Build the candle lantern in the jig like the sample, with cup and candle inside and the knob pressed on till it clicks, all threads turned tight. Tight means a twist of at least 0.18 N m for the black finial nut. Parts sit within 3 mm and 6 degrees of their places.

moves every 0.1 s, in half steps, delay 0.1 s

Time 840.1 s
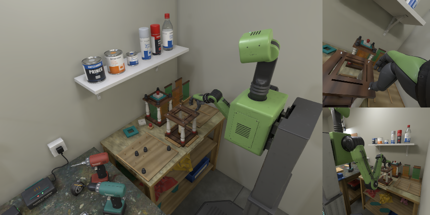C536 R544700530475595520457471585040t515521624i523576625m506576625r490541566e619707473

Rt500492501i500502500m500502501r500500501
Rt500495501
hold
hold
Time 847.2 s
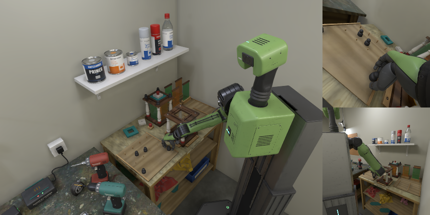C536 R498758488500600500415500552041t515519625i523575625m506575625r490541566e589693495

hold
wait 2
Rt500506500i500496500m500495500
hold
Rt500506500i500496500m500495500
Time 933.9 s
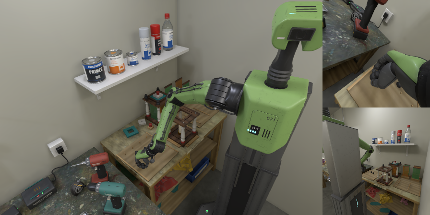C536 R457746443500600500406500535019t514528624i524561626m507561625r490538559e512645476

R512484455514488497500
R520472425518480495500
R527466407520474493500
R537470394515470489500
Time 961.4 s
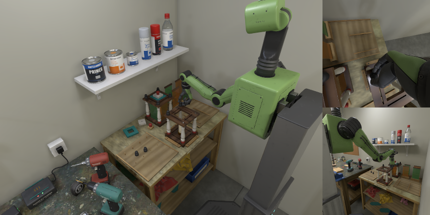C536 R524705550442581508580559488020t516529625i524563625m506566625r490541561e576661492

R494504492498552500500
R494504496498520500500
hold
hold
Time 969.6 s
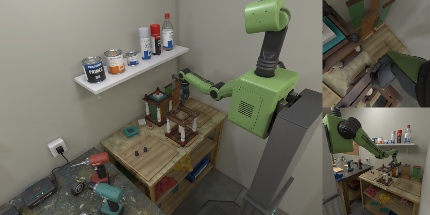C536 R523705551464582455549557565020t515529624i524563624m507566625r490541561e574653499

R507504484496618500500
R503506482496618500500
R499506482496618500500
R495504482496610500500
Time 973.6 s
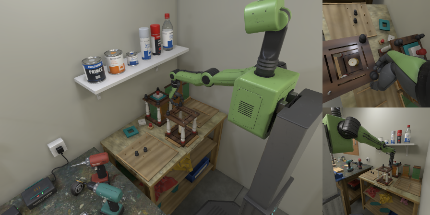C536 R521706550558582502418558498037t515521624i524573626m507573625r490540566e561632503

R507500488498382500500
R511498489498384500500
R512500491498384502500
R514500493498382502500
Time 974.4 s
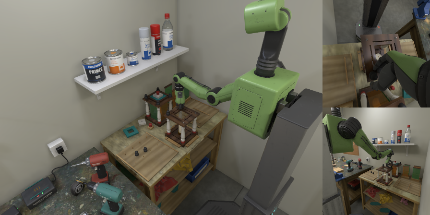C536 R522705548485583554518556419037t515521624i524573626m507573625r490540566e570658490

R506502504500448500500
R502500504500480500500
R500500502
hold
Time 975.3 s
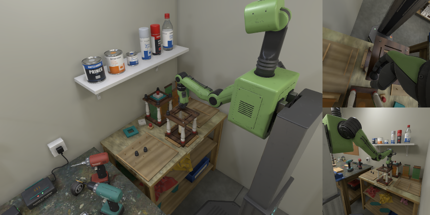C536 R523706549473582550536557426028t515525624i524567626m507568625r490540566e571659490

Rt500503500i500494500m500495500
Rt500501500i500499499m500500499
Rt501507498i499495498m499496498r500500499
Rt502515496i498492497m499492496r500500497
Rt502521494i498489497m499489496
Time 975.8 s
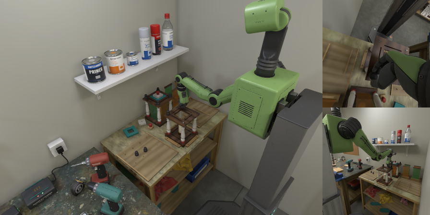C536 R523706549473582550536556426023t515527624i524564625m506566625r490540566e571659490

R498500502500506500500r500500497
R496500500500534500500i498489497m500489496r500500497
R492500500500566500500m500488496
R486500501500594498500r500500497
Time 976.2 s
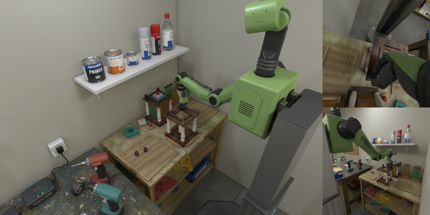C536 R523706549478583552529556422020t514529624i524562625m506566625r490540562e570658490

R484502503500610498500r500501497
R484502505502618498500t503517495i498491497
R488502509502618498500t502511497i499494498m500491497r500501498
R491502512502618498500t502505499i499497499m500494498r500501499
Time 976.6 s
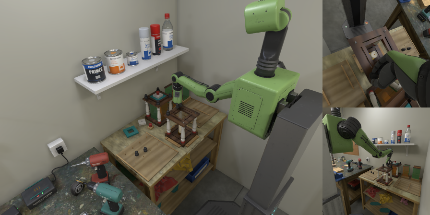C536 R521705548526583550461556427019t514529624i524562625m506566626r490541558e564649495

R493502514502620498500t502504499m500495498r500500501
R497504516502620498500
R501504516502618500500r500499503
R505502516502618502500i500498499e495446530
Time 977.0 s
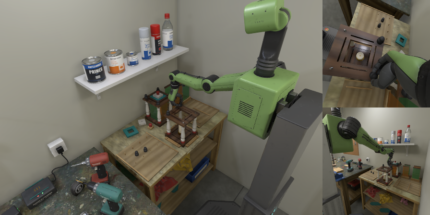C536 R520705549555582519423558473021t514528624i524562625m506566626r490541559e562638500

R507502516502618502500
R511502513500620502500r500500501
R513504513498620500500t501504499i499497499
R515504511498618500500
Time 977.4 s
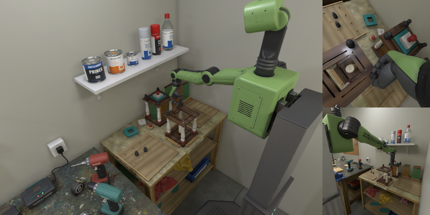C536 R520705550550582473429557541020t515529624i524561625m506566626r490541561e563631505

R516504507498618500500
R518504503500618500500m500496499
R520504499498618500500
R520504495498618500500
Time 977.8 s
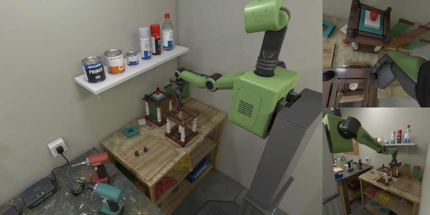C536 R521705552511582444484557581019t515529624i523560624m506565625r490541561e569643503

R518504491498618500500
R515504487498618500500
R513504485496618500500
R509504482496618500500
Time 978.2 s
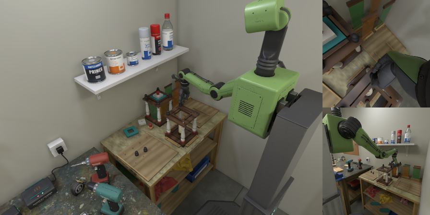C536 R523705552464582455549557566019t515529624i523560624m506566625r490541561e575654498

R505504482496618500500
R499504480496618500500
R495504480494616500500i500499500
R493504482496606500500
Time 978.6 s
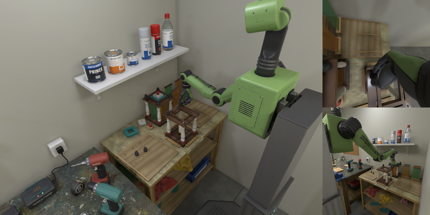C536 R524705551442581497581558505019t515529624i523560624m506566625r490541561e577660493

R491504486496588500500
R492504490498552500500
R494504496498520500500
R494504498
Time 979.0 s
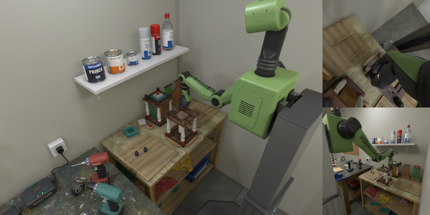C536 R524705549450581529569558457019t515529624i524560624m506566626r490541561e575661491

hold
hold
Rt500501500i500502500m500499499r500500501
Rt500496501i500508501m500504500r500499503
Rt500492501i500512501m500507500r500499504
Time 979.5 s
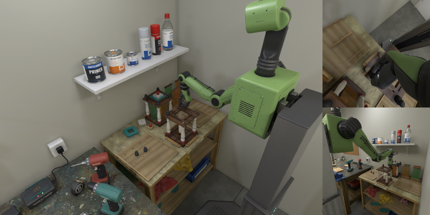C536 R524705549450581530568558455019t515529624i524561624m506566625r490541562e574661491

Rt500492501i500512501m500507500
Rt500494500r500500502
Ri500502500
R502500500t500499500
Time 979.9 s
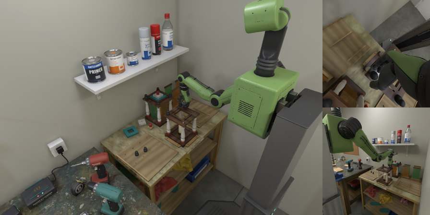C536 R523706549450581530568558455037t515521625i524573626m506573625r490540566e574661491

R502500500500494500500
R502502504500466500500
R502502508502434500500
R503500512502406500500
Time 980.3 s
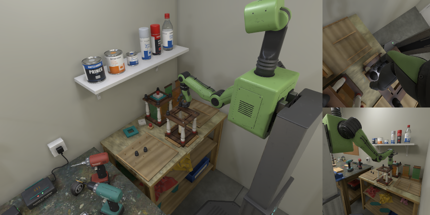C536 R523706550446581521575558467038t515520625i524573626m506573625r490540566e575661491

R501500512502390500500
R499500512502384500500
R495500512502382500500
R491498510502382500500
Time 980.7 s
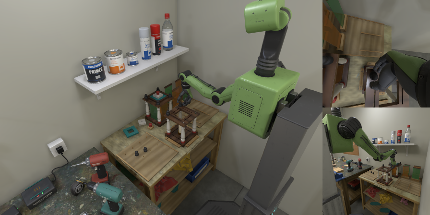C536 R523706551449582472572558539038t515520625i524573626m506573625r490540566e576658496

R490498508502382500500
R490500508502382500500
R488500505500382500500
R486500503500382500500
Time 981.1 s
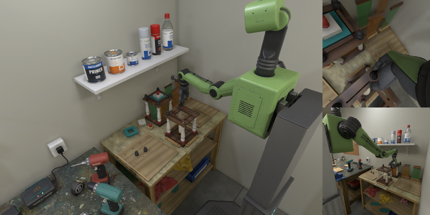C536 R522706551482582446526557578038t515520625i524573626m506573625r490540566e573652500

R486500499500382500500
R486498497500382500500
R488498493500382500500
R490498491502382500500
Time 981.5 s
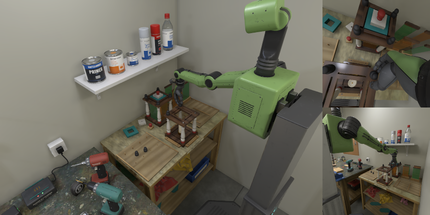C536 R521706551529582450459558571038t515520625i524573626m506573625r490540566e567638505

R493502486502384500500
R495500486500386500500
R495502488500386498500e491520482
R499502488498386498500
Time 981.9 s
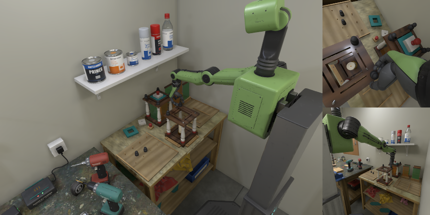C536 R521706550557582495419557509038t515520625i524573626m506573625r490540566e561632503

R503502486498384500500
R507498486498382500500
R509500488498382500500
R512498491498382502500
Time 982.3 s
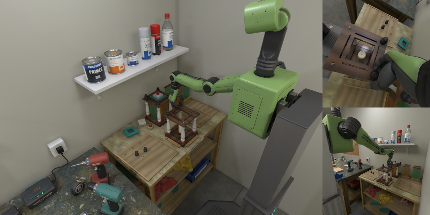C536 R521706549541582539440557444038t515520625i524573626m506573625r490540566e564646496

R514500495498382502500
R514500497500382502500
R514500501500384502500
R514502503500396502500
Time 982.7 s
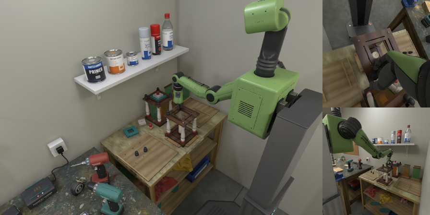C536 R522706548502583556493556418038t515520625i524573626m506573625r490540566e567654492

R512500505500410502500
R506500504500444500500
R502500504500478500500
hold
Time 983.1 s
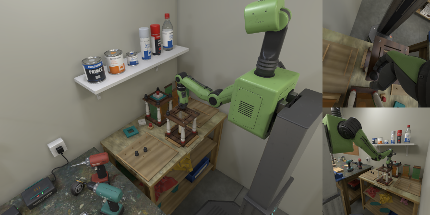C536 R522706549473582549536556426038t515520625i524573626m506573625r490540566e571659490

hold
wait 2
Rt500506500i500495500m500495500
hold
Rt500506500i500495500m500495500
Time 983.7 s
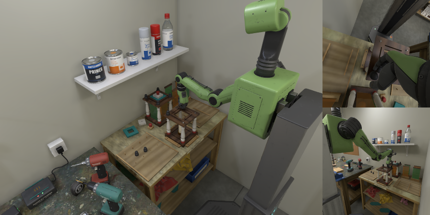C536 R523706549473582550536557426033t515523625i524571626m506571625r490540566e571659490

Rt500505500i500494500m500495500
Rt500505500i500495500m500495500
Rt500505500i500494500m500498500
R500500500t500504499i500498499m500498499
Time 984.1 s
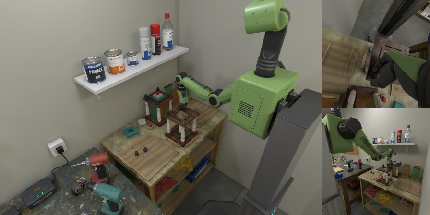C536 R523706549473582550536557426023t515528625i524565626m506567626r490540566e571659490

Rt501512496i499495498m500494497r500500498
Rt502520493i498492497m500491496r500500497
Rt502522493i498491497m500489496
R498500500500516500500i499491497r500500497
R494500498500548500500t502521493r500500497
R490500498500580498500m499488496
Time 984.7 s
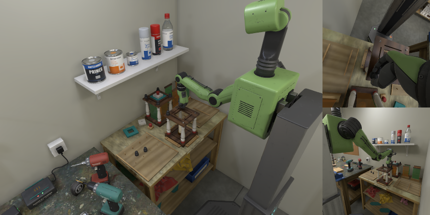C536 R523706549477583552530556423021t515529624i524563625m506567625r490540562e570658491

R488502501500602498500r500500497
R486502503500612498500
R486502505502616498500r500501497
R486502509502618498500
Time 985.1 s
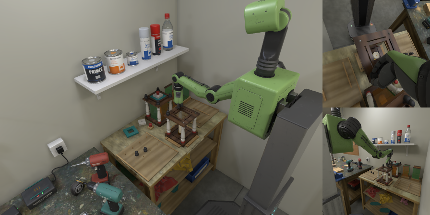C536 R522706549514583554479556420020t515530624i524562624m505567625r490540559e566653493

R489502511502618498500
R493502514502618498500t503521493i498493498r500501499
R497502516504618500500
R501502516504618500500t503519493r500501499e496438532
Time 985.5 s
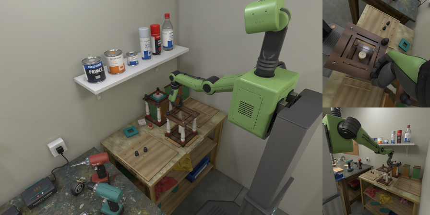C536 R521706549552582525427558463020t515530624i524562624m505567626r490541557e562640499

R505502516502618502500t502513496i499496499m501491496r500501499e501454528
R509504516500616502500t501507498i500498500m501493497r500500501
R511506515500610500500t500504500m501496499r500500503
R513506513498606500500e520526507
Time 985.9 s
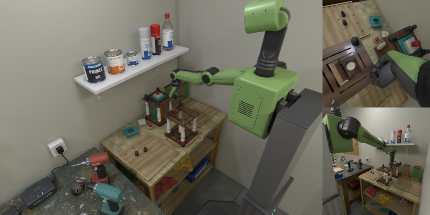C536 R520705550553582479424557531018t515532623i524562625m506567625r490542556e562631504

R515506511498610500500t500505499m500496499r500499503
R518506507498614500500r500499502
R520506503498618500500t501506498r500499502
R520506499498618500500
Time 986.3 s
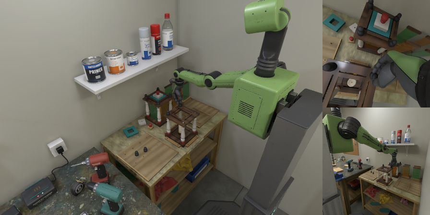C536 R521705551522582447469557576019t515530624i524561625m507567625r490541560e567639504

R520506495498618500500
R518506491498616500500
R517506489498618500500
R515506485496618498500
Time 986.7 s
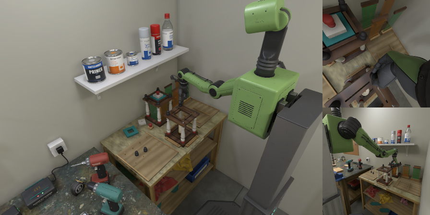C536 R522705552468582453544557570019t514530624i524561625m507567625r490541561e575655498

R511506481496618498500
R505506482496618500500
R503506482496618500500
R499506480496614500500
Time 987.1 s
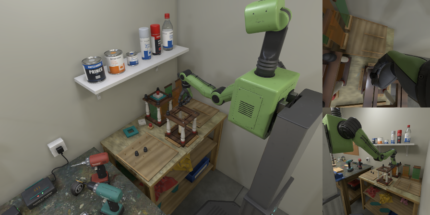C536 R523705551443581486579558520019t514530624i524561625m507567625r490541561e576659495

R495504482496602500500
R493504486496584498500
R494504490496548498500
R496504494498516500500
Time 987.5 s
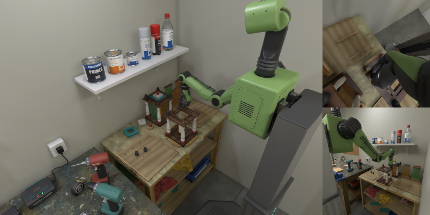C536 R524705550448581526571558461019t514530624i524561625m507567625r490541561e575661491

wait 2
Rt501504499m500497499
Rt500501500m500499500
Rt500499500i500501500m500501500
Rt500498500i500503500m500503500
Rt500496500i500504500m500504500
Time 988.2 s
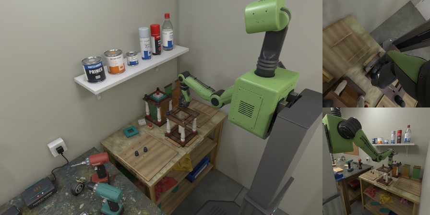C536 R523705550450581530568558455021t514529624i524562625m507569625r490541561e574661491

Rt500495500i500506500m500505500
R498502496t501491500i500512500m500505500r500500502
R498500498500500500500t501493500i500513500r500499504
R500500500i500508501
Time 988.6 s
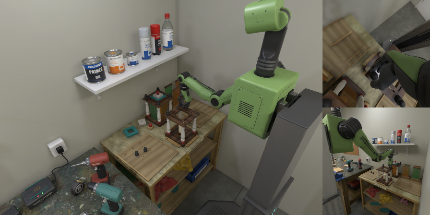C536 R523706549450582529568558456035t514522624i524571625m507574625r490541562e574661491

Ri500502501
R502500500500496500500i500498501r500500501
R504498500504478504500i500498500r500500501
R506498502508456506500
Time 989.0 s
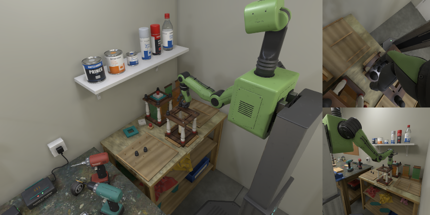C536 R523706549449581528569558458041t515519624i524575626m507575625r490540565e574661491

R506496506512438505500m499499500
R504496508516426505500
R502496508518422505500
R502498508520422501500
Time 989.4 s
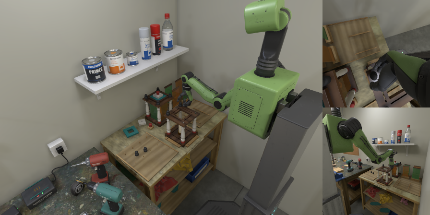C536 R524705550436577506577564505040t515519624i524574626m506574625r490540566e580666489

R500496508520422499500
R498498506522422497500
R496498508522424497500
R494498508524424495500
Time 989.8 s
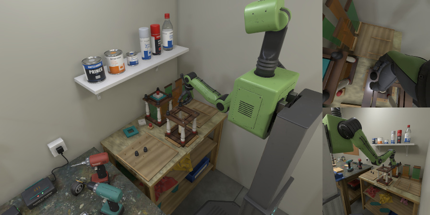C536 R524705550440578485564559549040t515519624i524574626m506574625r490540566e583668489

R492498506524424493500
R492500502526424491500
R492502502528424491500
R492502500527426489500
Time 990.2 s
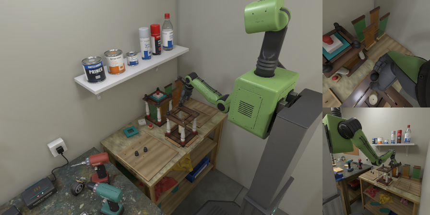C536 R523705551460587470523541588040t515519624i524574626m506574625r490540566e584669488

R490502498529426489500
R490502497529426487500
R492504494531428484500
R492506492533428484500
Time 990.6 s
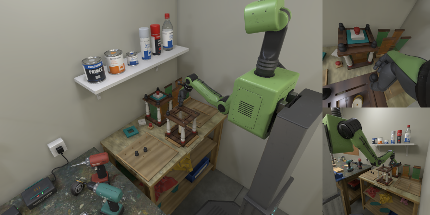C536 R522705551482595473482524595040t515519624i524574626m506574625r490540566e584670487

R494508490535430484500
R494508490535432482500
R496510490537432480500
R497510488537434480500
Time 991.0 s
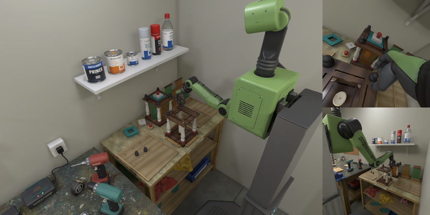C536 R522707550503600494438506578040t515519624i524574626m506574625r490540566e585672483

R500510490535444482500
R500508492529456487500
R500506494516476491500
R498502498
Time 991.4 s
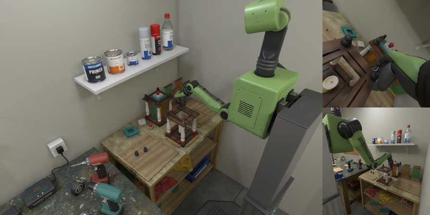C536 R522709550512597520414500551040t515519624i524574626m506574625r490540566e586676477

R498500500500500500500
hold
Rt500504501i500494500m500495500
hold
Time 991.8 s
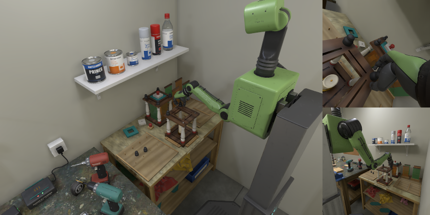C536 R522709550512597521413500550040t515519624i524574626m506574625r490540566e586676477

Rt500504500m500495500
Rt500505500i500494500m500495500
Rt500505500i500494500m500495500
Ri500494500m500495500
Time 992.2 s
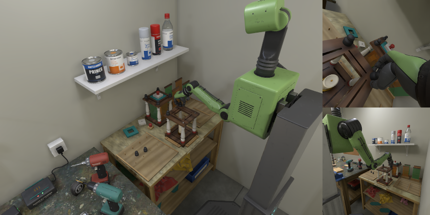C536 R522709550512597521413500550027t515525625i524567626m506567625r490540566e586676477

Rt500505500i500499500m500495500
Rt500505500m500495500
Rt500501499i500497499m500499499
Rt501510497i499491498m500495498r500500499
Rt501517495i498488497m500492496r500500497
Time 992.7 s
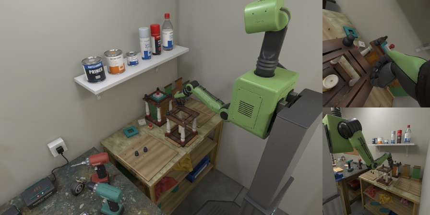C536 R522709550512597521414500550019t515529624i524564626m506563625r490540565e586676477

Rt502520494i498487497m500490496
Rt502520494i498488496m500490496r500500497
R502500500498504502500t502521493i498487496r500500497
R502500502492510504500
R502500502488518507500t503523492i497487495m500489495r500500497
